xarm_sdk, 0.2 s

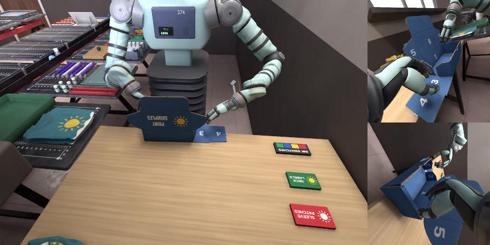R 442 -56 83, 46 5 -88, -4 100 3, 36, tips 13 15 105, 18 64 105, 3 64 105. L 386 184 58, -10 -52 -85, -77 58 -26, 30, tips 13 -18 104, 18 -60 105, 3 -62 105. Base. Camera 1010 164 562, -76 -11 -64, -12 99 -3
right.set_servo_cartesian([442.1, -55.8, 83.3, 178.0, 27.7, -178.6])
right.set_gripper_position(383)
right.move_thumb(12.6, 15.1, 104.5)
right.move_index(17.8, 64.0, 105.3)
right.move_middle(3.1, 64.1, 105.2)
left.set_servo_cartesian([386.4, 184.1, 57.6, -162.9, -27.1, -135.2])
left.set_gripper_position(315)
left.move_thumb(12.9, -18.5, 104.2)
left.move_index(17.8, -60.1, 105.0)
left.move_middle(3.1, -61.8, 104.9)
base.move(0.0, 0.0, 0.0)

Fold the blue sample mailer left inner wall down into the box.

right.set_servo_cartesian([442.1, -32.6, 82.9, 178.8, 18.4, -178.8])
right.set_gripper_position(524)
right.move_thumb(13.0, 8.1, 104.5)
right.move_index(18.2, 70.4, 105.3)
right.move_middle(3.2, 70.1, 105.2)
left.set_servo_cartesian([380.3, 188.1, 55.3, -163.5, -19.7, -139.9])
left.set_gripper_position(339)
left.move_thumb(13.1, -16.5, 104.2)
left.move_index(17.9, -61.2, 105.0)
left.move_middle(3.1, -61.6, 105.1)
base.move(0.1, 0.1, 0.0)
